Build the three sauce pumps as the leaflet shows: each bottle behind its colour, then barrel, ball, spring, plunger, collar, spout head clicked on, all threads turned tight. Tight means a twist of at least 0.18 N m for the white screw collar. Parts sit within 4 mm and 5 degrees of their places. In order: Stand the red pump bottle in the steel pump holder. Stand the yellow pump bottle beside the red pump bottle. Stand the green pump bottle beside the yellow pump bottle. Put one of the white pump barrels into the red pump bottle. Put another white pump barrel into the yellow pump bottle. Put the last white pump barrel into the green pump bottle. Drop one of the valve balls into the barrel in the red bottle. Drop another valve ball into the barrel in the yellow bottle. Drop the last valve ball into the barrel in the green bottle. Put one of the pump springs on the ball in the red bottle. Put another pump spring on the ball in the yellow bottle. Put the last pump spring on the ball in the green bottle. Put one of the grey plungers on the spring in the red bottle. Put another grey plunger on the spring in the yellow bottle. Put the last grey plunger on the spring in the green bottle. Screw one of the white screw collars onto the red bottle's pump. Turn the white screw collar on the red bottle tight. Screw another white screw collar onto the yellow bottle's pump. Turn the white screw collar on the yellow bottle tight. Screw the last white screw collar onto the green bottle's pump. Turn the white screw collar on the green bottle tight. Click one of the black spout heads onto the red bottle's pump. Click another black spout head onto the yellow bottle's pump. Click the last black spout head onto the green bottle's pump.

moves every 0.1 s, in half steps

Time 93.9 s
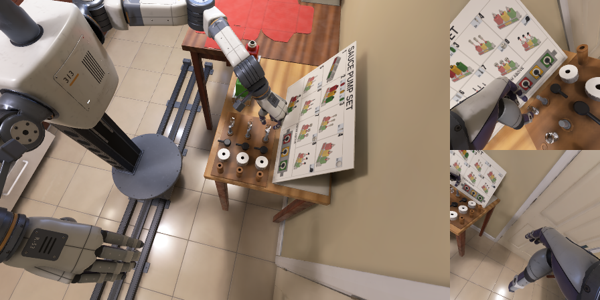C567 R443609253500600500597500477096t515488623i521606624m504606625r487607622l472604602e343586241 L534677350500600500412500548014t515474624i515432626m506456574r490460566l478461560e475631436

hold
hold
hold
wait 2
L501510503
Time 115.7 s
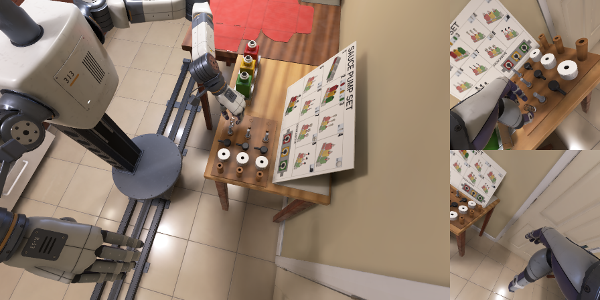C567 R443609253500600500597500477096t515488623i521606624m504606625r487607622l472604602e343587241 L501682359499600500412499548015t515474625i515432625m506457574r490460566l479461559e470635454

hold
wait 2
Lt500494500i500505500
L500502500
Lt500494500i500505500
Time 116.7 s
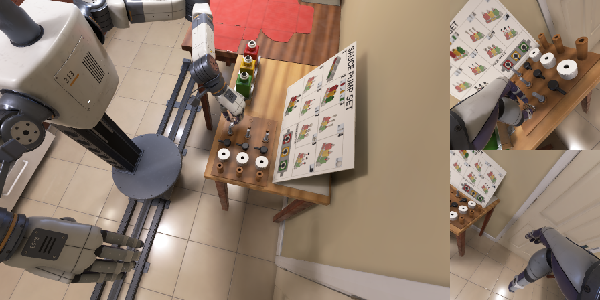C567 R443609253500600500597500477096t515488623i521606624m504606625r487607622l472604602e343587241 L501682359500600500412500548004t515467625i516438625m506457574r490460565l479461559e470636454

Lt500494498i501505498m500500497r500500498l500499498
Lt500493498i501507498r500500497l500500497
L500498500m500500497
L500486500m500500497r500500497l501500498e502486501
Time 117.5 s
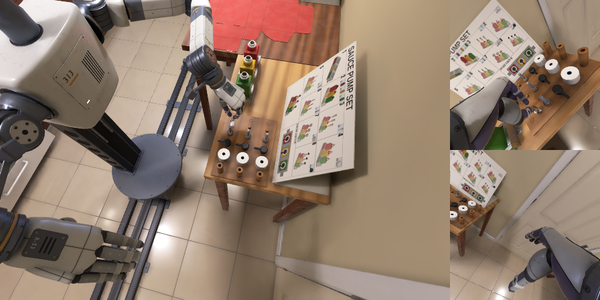C567 R443609253500600500597500477096t515488623i521606624m504606625r487607622l472604602e343586240 L501672360504600498412504548000t515464624i516442625m507457572r490460564l479461558e470631456

L514428564491500485500m500500502r500500502l500500502
L518434579491500485500i500499500m500499501e460470584
L519436584493500486500m500499501
L521436582493500486500
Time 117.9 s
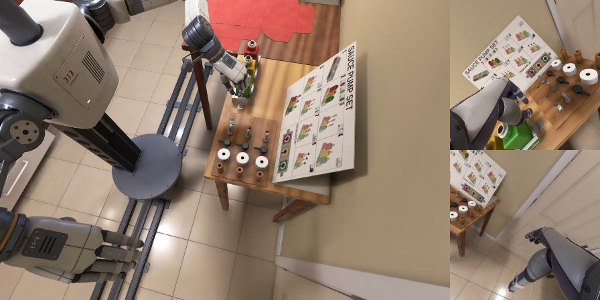C567 R443609253500600500597500477096t515488623i521606624m504606625r487607622l472604602e343587241 L505658374515599492413517547003t515466624i516440625m507457574r490460566l478461560e463625471

L519440581493500486500
L519452581493500486500
L519468577493500488500
L514492556494500491500
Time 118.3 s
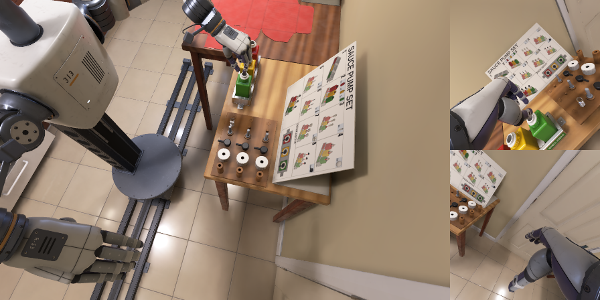C567 R443609253500600500597500477096t515488623i521606624m504606625r487607622l472604602e343587241 L510648390524596487415527546003t515466624i516440625m507457574r490460566l478461560e451623486

L508508532495500492500
L502512511
hold
hold
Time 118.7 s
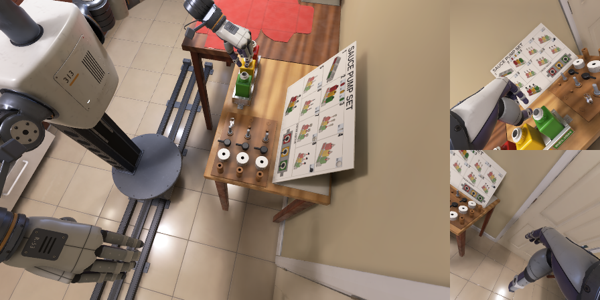C567 R443609253500600500597500477096t515488623i521606624m504606625r487607622l472604602e343586241 L511649394527595485417531545003t515466624i516440625m507457574r490460566l478461560e447624490

hold
hold
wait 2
L498508489501500503500t500508500i499492500
L495516475503500507500
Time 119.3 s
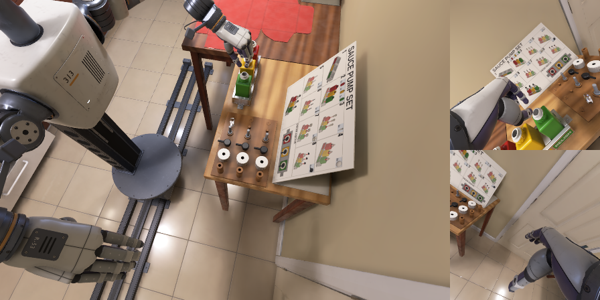C567 R443609253500600500597500477096t515488623i521606624m504606625r487607622l472604602e343586241 L510649394527595485416531545005t515467624i516439625m507457574r490460566l478461560e448624489

L491532451505500510500
L487544432508500513500e554510447
L481554419509500515500e561510432
L480554413509500515500e562514419
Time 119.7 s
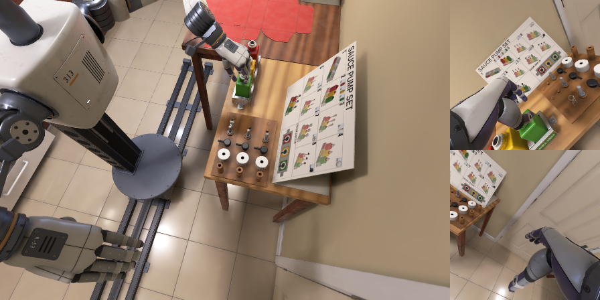C567 R443609253500600500597500477096t515488623i521606624m504606625r487607622l472604602e343586241 L507658382518598490414521547015t515474624i515432625m507457574r490460566l478461560e457626479

L480556413508500517500e557518415
L479558415510500518500e552518412
L480558420510500518500
L483558430509500515500
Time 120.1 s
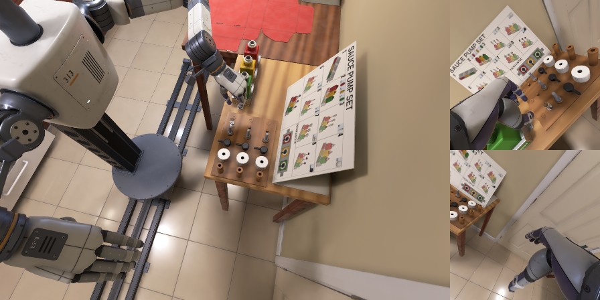C567 R443609253500600500597500477096t515488623i521606624m504606625r487607622l472604602e343586241 L503668367508600496412509548015t515474624i515432625m507457574r490460566l478461560e468630461

L490550453507500512500
L495538478505500508500
L499520497
hold
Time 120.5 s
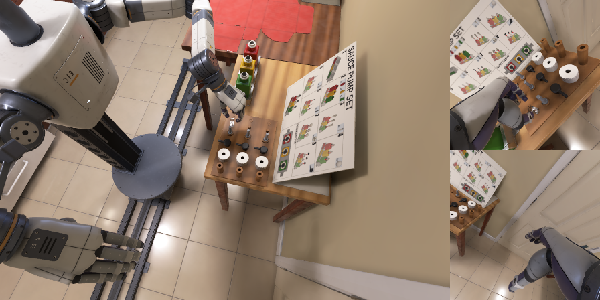C567 R443609253500600500597500477096t515488623i521606624m504606625r487607622l472604602e343586241 L501677359500600500412500548015t515474624i515432625m507457574r490460566l478461560e471633454

hold
hold
hold
hold
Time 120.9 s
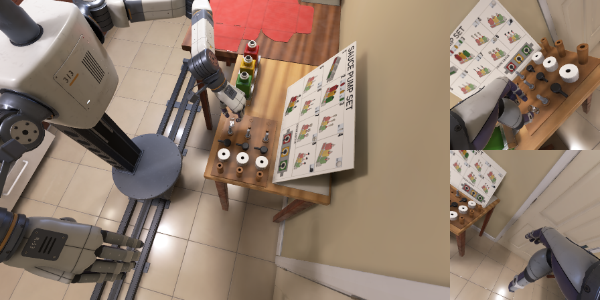C567 R443609253500600500597500477096t515488623i521606624m504606625r487607622l472604602e343586241 L501677359500600500412500548015t515474624i515432625m507457574r490460566l478461560e470633454

L500500500
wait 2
L500508500
L499516502
L499522502
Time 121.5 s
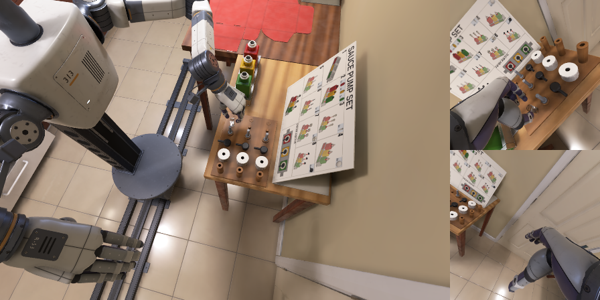C567 R443609253500600500597500477096t515488623i521606624m504606625r487607622l472604602e343586241 L501679359500600500412500548015t515474624i515432625m507457574r490460566l478461560e470634454

L499522502
L500514500
hold
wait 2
L500502500t500495500i500504500
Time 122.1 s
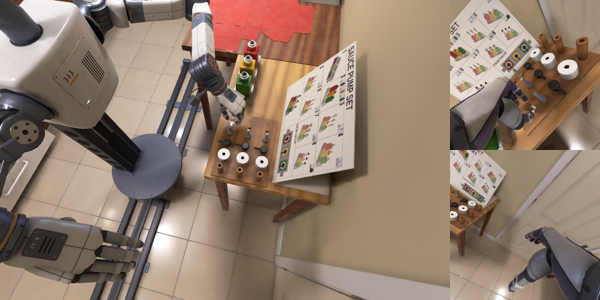C567 R443609253500600500597500477096t515488623i521606624m504606625r487607622l472604602e343586241 L501682359500600500412500548015t515474624i515432625m507457574r490460566l478461560e470636454

hold
Lt500495500i500504500
Lt500496500i501505500
Lt500497500
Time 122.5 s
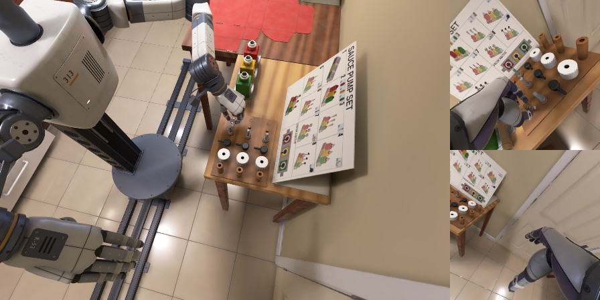C567 R443609253500600500597500477096t515488623i521606624m504606625r487607622l472604602e343586241 L501682359500600500412500548006t515468624i515437625m507457574r490460566l478461560e470636454

Lt500497499i500504499l500500499
Lt500495498i500505498m500500497r500499498l501500497
Lt500494498i500505498r500500497
Lm500500497
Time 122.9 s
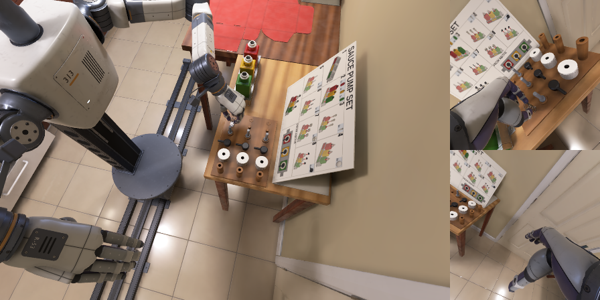C567 R443609253500600500597500477096t515488623i521606624m504606625r487607622l472604602e343586241 L501682359500600500412500548004t515467624i516439625m507456571r490460563l479461557e470636454

L500498500m500500497r500500497l500500498
L500486500t501495499m500500497r500500497l500500498
L499470502m500500497
L500444504496500495500m500500497r500499498l500499498e501470513
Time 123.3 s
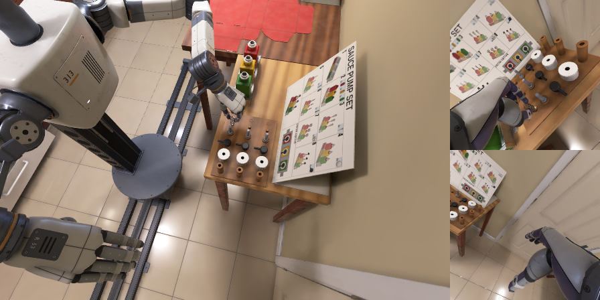C567 R443609253500600500597500477096t515488623i521606624m504606625r487607622l472604602e343586241 L501678359500600500412500548004t515467624i516439625m507456568r490460561l479461555e470635454

L503424514493500488500
L508420539493500486500
L514428564493500486500
L520434580493500486500
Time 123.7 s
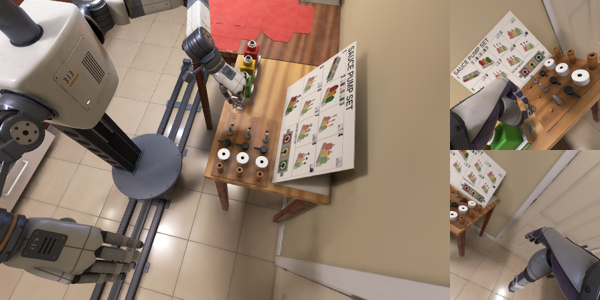C567 R443609253500600500597500477096t515488623i521606624m504606625r487607622l472604602e343587241 L504663368510599495413512547004t515467624i516439625m507456566r490459560l478460554e467628463

L521436582493500486500
L521436582491500485500
L519438581491500485500e443476577
L519452581493500486500
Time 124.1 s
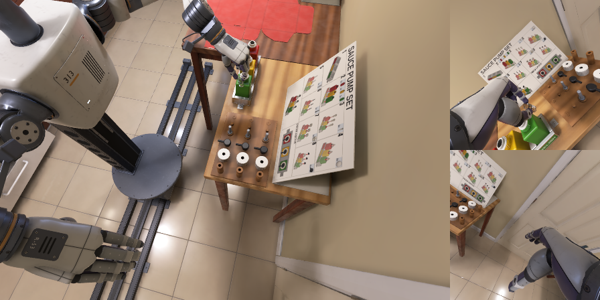C567 R443609253500600500597500477096t515488623i521606624m504606625r487607622l472604602e343587241 L508650384521597489415524546004t515467624i516439625m507456566r490459560l478460554e457624479

L518468579493500488500
L514492556494500491500
L508510532497502493500
L504512512
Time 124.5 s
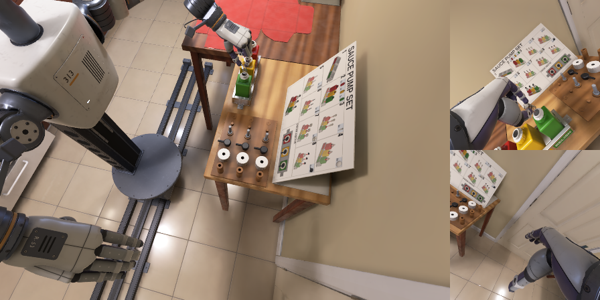C567 R443609253500600500597500477096t515488623i521606624m504606625r487607622l472604602e343587241 L511649394527595485417530546004t515467624i516439625m507456566r490459560l478460554e447624489

hold
hold
hold
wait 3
L497506501498500496500
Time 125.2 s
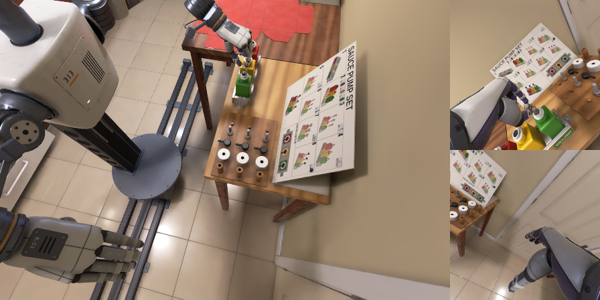C567 R443609253500600500597500477096t515488623i521606624m504606625r487607622l472604602e343586241 L511649395527595485417530546004t515467624i516439625m507456566r490459560l478460554e447624490

L496512500497500493500
L494516501
L497512501
L497508501
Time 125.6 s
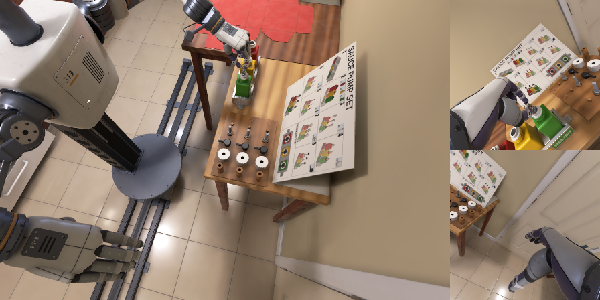C567 R443609253500600500597500477096t515488623i521606624m504606625r487607622l472604602e343586241 L510651395530594484418534546004t515467624i516439625m507456566r490459560l478460554e445625491

L497504501
L494502501
L496502502502500501500
L502502501505500508500
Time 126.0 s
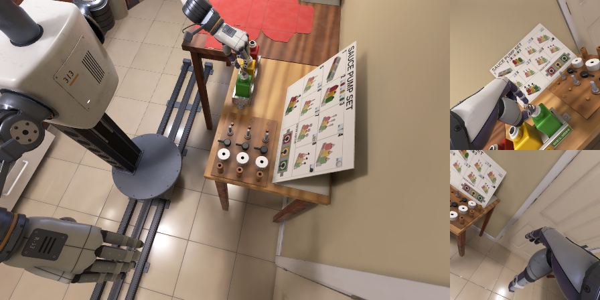C567 R443609253500600500597500477096t515488623i521606624m504606625r487607622l472604602e343586241 L509652395529594485418533546004t515467624i516439625m507456566r490459560l478460554e445625491

L508500498509500515500
L512500493512500522500
L514502490514500526500
L513504492514500526500
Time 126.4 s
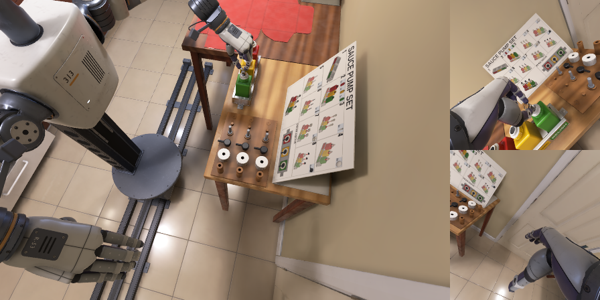C567 R443609253500600500597500477096t515488623i521606624m504606625r487607622l472604602e343586241 L511652394516598492414518548004t515467624i516439625m507456566r490459560l478460554e451624486

L512506493512500522500
L508512495509500515500
L507516497507500512500
L504520498e506496494
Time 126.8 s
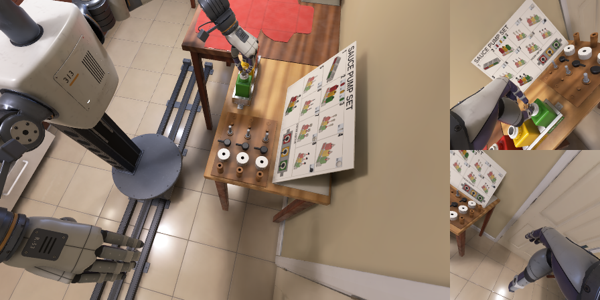C567 R443609253500600500597500477096t515488623i521606624m504606625r487607622l472604602e343586241 L512654393504600499413504549004t515467624i516439625m507456566r490459560l478460554e456623481

L501520498
L500514500
hold
hold
